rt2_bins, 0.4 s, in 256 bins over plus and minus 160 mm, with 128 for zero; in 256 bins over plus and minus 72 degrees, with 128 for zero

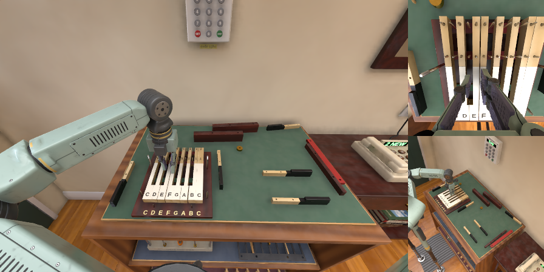R 625 -66 74, 0 0 -100, -42 -91 0, 19. Base. Camera 234 -34 519, 71 -31 -64, -40 -92 0

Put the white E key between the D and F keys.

0 126 125 142 128 128 128 213 128 128 128
